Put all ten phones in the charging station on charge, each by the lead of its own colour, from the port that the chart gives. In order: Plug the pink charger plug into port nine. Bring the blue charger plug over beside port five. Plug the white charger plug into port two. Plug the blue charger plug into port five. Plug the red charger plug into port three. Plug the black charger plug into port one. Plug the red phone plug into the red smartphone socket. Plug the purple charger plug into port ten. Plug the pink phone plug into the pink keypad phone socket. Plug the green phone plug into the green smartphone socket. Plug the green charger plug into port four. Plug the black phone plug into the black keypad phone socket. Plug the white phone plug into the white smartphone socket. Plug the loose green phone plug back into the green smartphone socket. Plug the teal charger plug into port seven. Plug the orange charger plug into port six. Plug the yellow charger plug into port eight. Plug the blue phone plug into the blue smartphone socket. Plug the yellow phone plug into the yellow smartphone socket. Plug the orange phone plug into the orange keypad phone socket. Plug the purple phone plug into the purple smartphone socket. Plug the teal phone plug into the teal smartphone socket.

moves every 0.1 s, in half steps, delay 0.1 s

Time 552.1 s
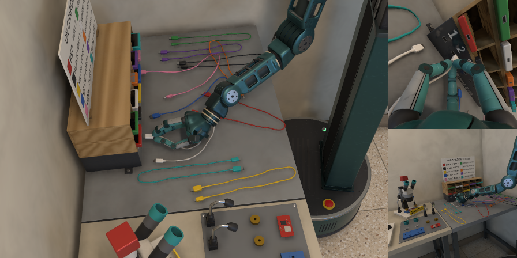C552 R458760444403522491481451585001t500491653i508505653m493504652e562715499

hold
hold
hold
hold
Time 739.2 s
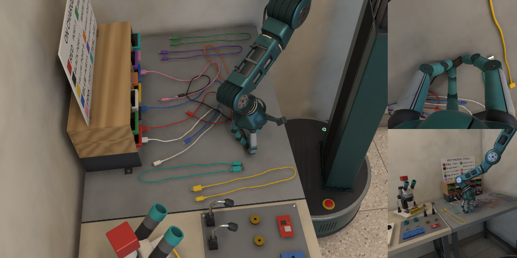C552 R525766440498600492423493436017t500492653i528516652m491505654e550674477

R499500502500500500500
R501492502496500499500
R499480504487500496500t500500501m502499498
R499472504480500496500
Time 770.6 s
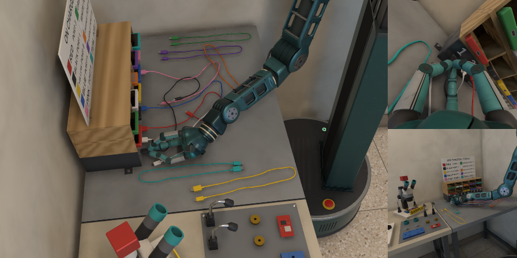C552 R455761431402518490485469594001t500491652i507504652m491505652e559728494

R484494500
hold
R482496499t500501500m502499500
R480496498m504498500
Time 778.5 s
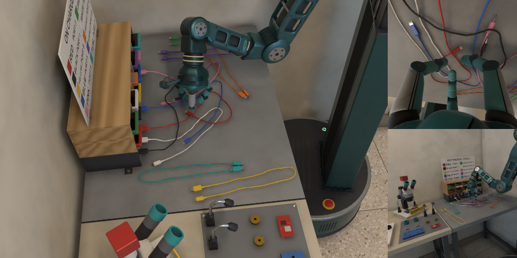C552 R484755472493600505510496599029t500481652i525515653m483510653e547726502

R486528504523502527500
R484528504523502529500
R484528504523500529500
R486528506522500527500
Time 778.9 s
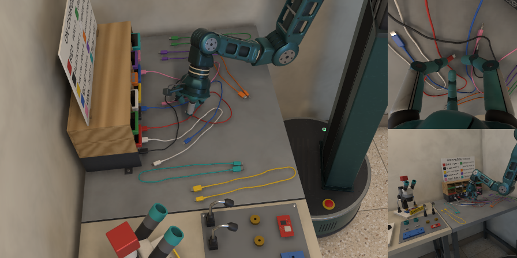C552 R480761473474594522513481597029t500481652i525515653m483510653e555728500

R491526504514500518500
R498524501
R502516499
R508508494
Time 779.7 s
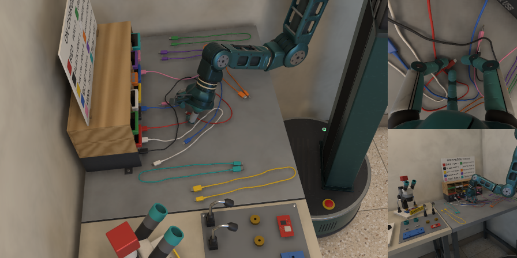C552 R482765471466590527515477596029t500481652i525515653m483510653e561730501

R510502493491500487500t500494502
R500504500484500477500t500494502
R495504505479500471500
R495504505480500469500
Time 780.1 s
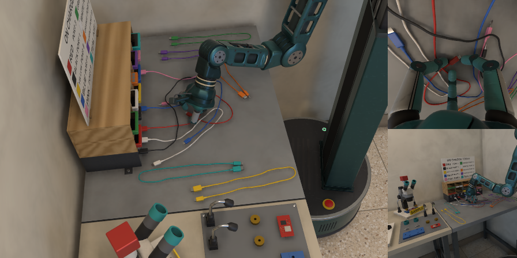C552 R483765471478596518512485598030t500480653i525515653m483510653e556729501

R495504503481500472500
R498502501484500477500t500497501
R497502503485500479500t500498501
R497502503486500482500t500501500
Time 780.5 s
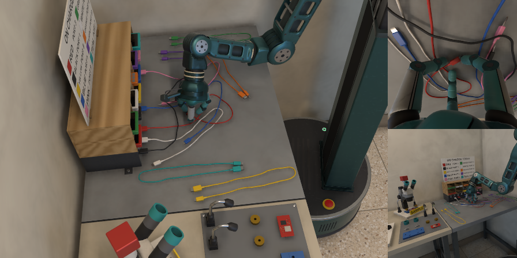C552 R483766471496600505511495599031t500478653i525515653m483510653e549726502

R498502501491500489500t500503499
R498502499t500505498
R500502500t500502499
hold
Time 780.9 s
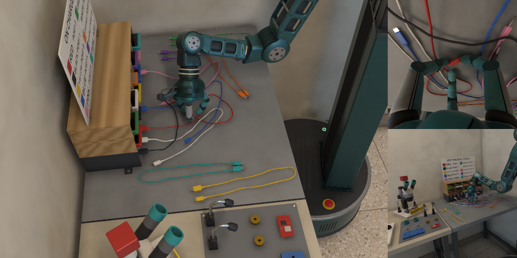C552 R483766471501600501510499599028t500482652i525515652m483510653e546726502

Rt500499501
Ri499500501
Rt500499500
hold
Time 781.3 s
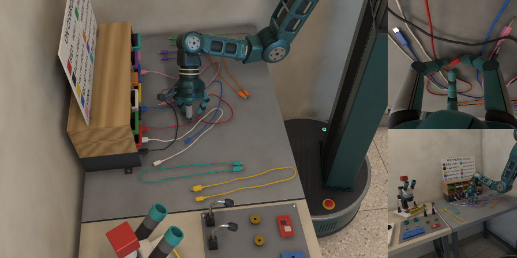C552 R483766471500600501510499599029t500480652i525515653m483510653e547726502

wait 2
R500504500
hold
Ri500500499
Ri501500499
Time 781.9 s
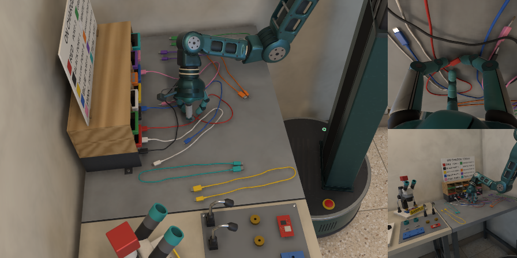C552 R483766471500600501510499599029t500480652i525514653m483510653e547726502

hold
R500502500502500501500i501501500
R502500499508500508500
R503500497514500518500i501501502
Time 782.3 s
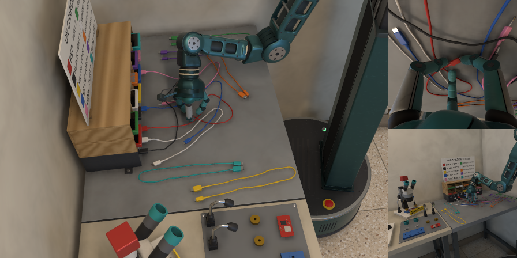C552 R483766471499600503510497599029t500480652i526515652m483510653e548726502

R505498495516500523500
R505498497516500523500t500499501i499500500
R502500499512500516500
Rt500499502
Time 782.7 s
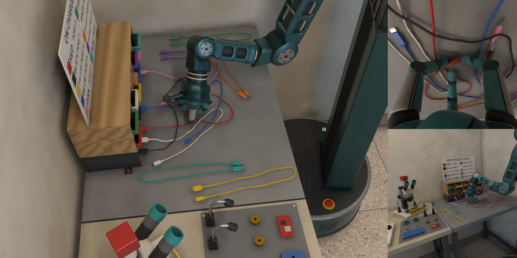C552 R484766471484598514511488599030t500480652i526515653m483510653e554728501

hold
R498502501t500498502
Rt500498501
Rt500497500
R498504501500500500500t500496499
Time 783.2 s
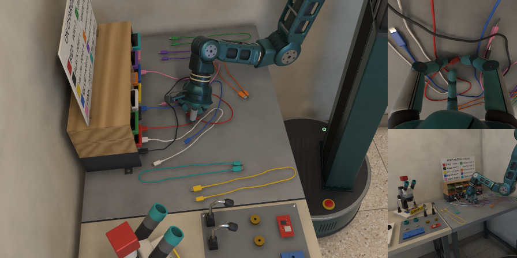C552 R484765470483597515511487599029t500481653i525515652m483510653e554728501

Rt500496498
hold
R498500499499500498500t500498500
R498498499492498485500t500501501
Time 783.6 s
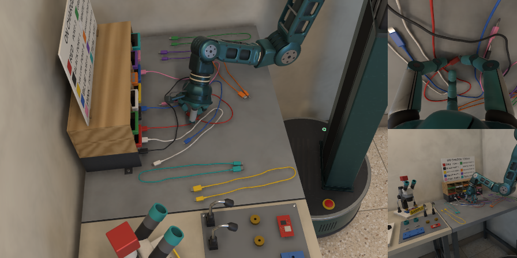C552 R483766471483597514511487599031t500477651i525515652m483510652e554728501

R497496497485498473500t500502501
R494498498483498470500t500502501
R496504501484500477500
R499506502489500487500t500501500
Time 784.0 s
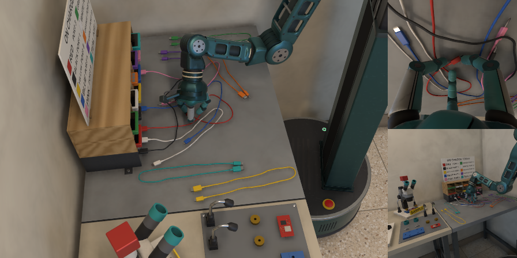C552 R483766470500600505509495600030t500479652i526515652m483510653e546725501

R500506500
hold
Ri499500501
hold
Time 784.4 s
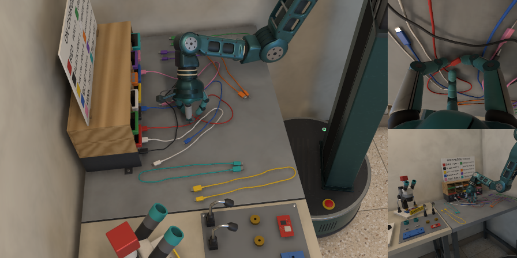C552 R483766470503600501509498600030t500480652i526515652m483510653e545725502

Ri498499502
hold
hold
hold
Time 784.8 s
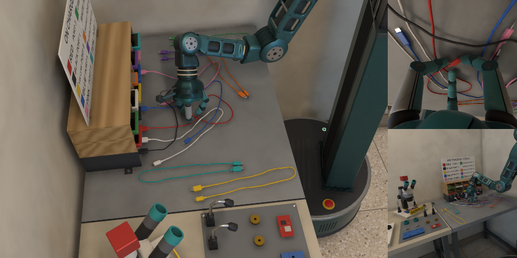C552 R483766470503600502509498600029t500480652i525514653m483510653e545725502

Ri500500499
Ri501501498
Ri503502498
hold
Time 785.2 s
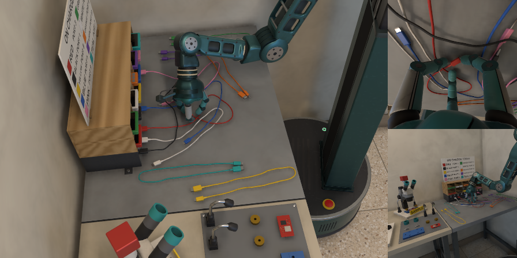C552 R483766470503600502509498600029t500480652i525515652m483510653e545725502

hold
Ri500500502
Rt500500501i496497502
hold
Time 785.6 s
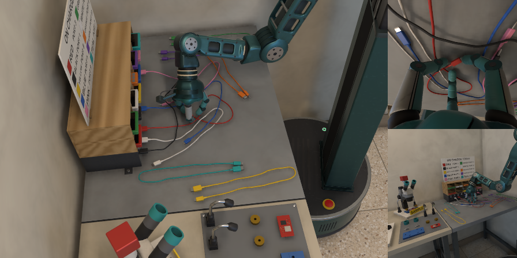C552 R483766470503600501509498600031t500480652i527516652m483510653e545725502

R502504501i495497501
hold
Ri495497500
Rt500500499i498499499
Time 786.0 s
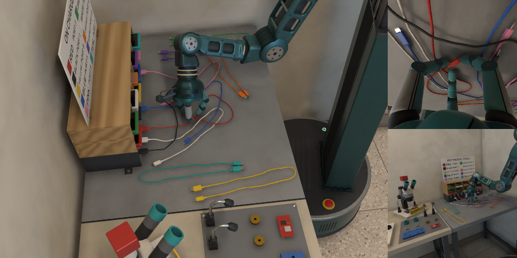C552 R483766470503600502509498600028t500480653i523513653m483510653e545725502

Ri500500498
Ri503502499
Ri505503499
Rt500499501i506504500
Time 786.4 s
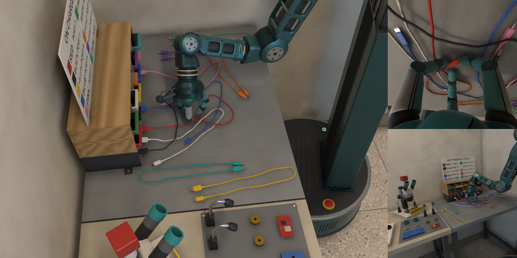C552 R483766470503600501509498600029t500481652i525514652m483510653e545725502

Ri505503501
Rt500498502i500500501
R502502501503500503500i497498501
R502502499509500511500t500497502i495497501
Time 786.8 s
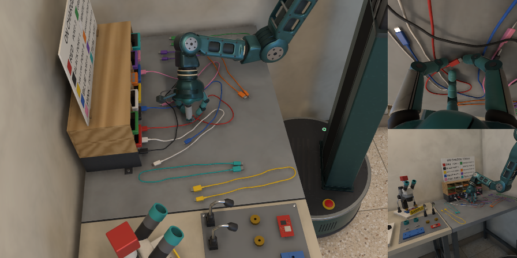C552 R483766470503600501509498600031t500481653i528516652m483510653e545725502

R505502497515500521500t500497501
R505502497520498524500t500496501i499499500
R503502497519498522500
R501502498511500513500t500496500
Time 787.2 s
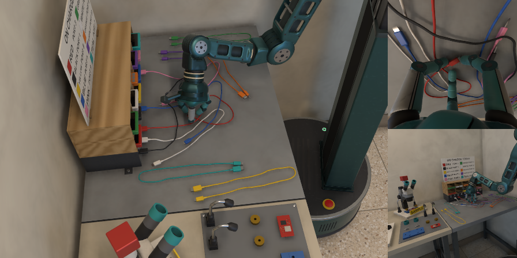C552 R484766470487598513509488599029t500480653i524514653m483510653e552727500

hold
hold
Rt500497501
Rt500498502
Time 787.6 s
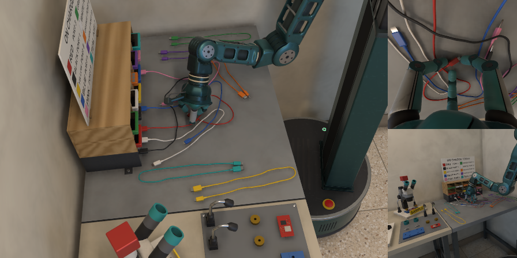C552 R484766470485598514509487599029t500480652i525514653m483510653e553728500

Rt500500502
Rt500500503
Rt500501502
hold
R499504502499500498500t500499500i501500500
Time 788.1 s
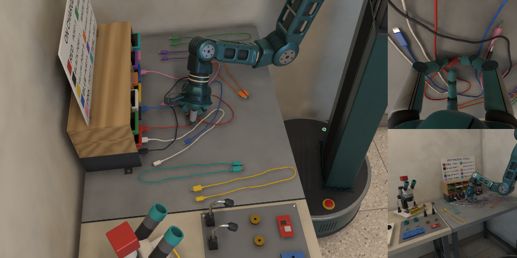C552 R484765469485598514509487599028t500482654i525514653m483510653e553728500

R504500501486496490500t500498498
R508496500474492480500t500494499
R504498499477494479500t500496498
R500504500485498481500t500500499
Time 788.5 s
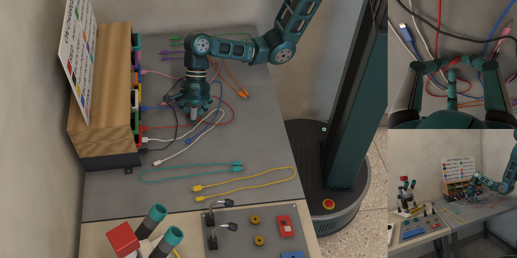C552 R485765469495600500505500600031t500477652i525515653m483510653e549727502

R498506499t500503500
R500508500497500495500
hold
hold
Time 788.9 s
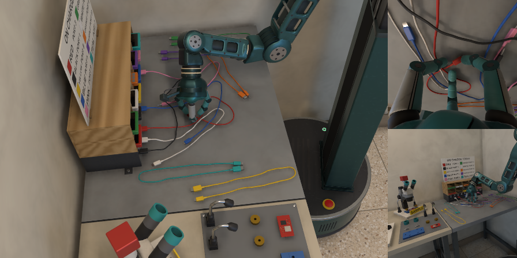C552 R485765469500600497505503600030t500480652i525515652m483510653e547726503

hold
hold
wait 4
R502508499502500501500
R505504497508500508500
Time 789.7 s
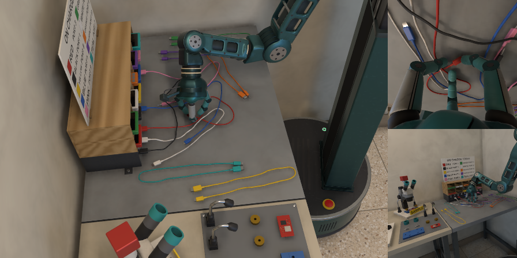C552 R485765469500600497505503600029t500480652i525515652m483510653e548726503

R505502495514500518500
R505502497516500523500
R505502497514502525500
R502500499508502517500
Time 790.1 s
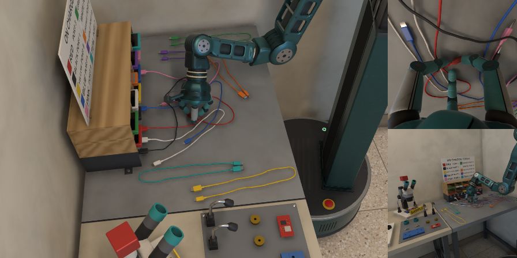C552 R485766469484598508506493600029t500480652i525515653m483510652e555728502

R502500501505500505500
hold
hold
hold
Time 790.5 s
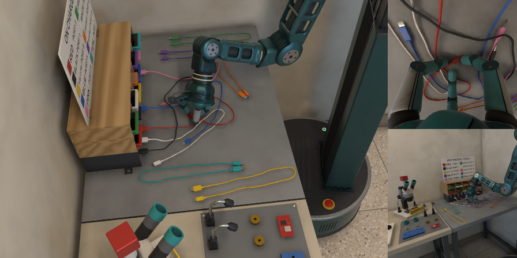C552 R485766469482598510506491599029t500480652i525515653m483510652e556729502

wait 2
R498502499
hold
Rm501500500
R500502500
hold
Ri497498500
Rm499500501
hold
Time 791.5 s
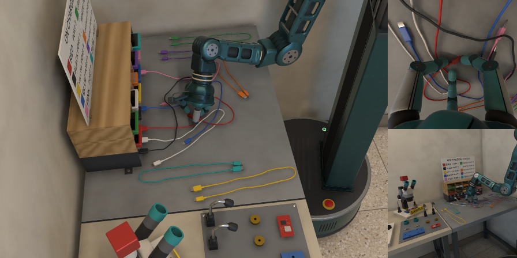C552 R485766469482598510506491599027t500480652i523514653m483510652e556729502

Rm498501501
hold
Rm497502501
hold
hold
Rm496502501
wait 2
Rm497502502
hold
Rm498501502
hold
Rm498501502
R498502499499500498500
R496498501500500492500
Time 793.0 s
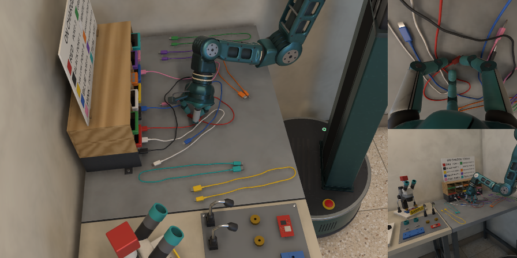C552 R485766469483598509506492599027t500480652i522513653m483510653e555728502

R493498502498500485500m497502501
R491502504493500481500m497502500
R495506505492500485500m500500499
R498506501496500493500m502499498
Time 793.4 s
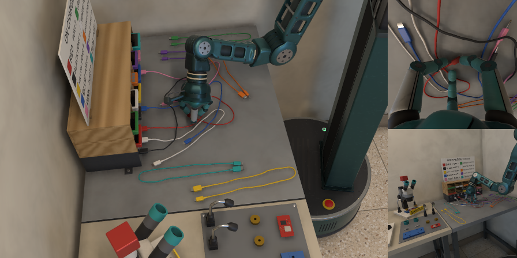C552 R484766469493600507505494600028t500480652i522513652m481511654e549726501

R502508501
hold
Rm501500500
hold
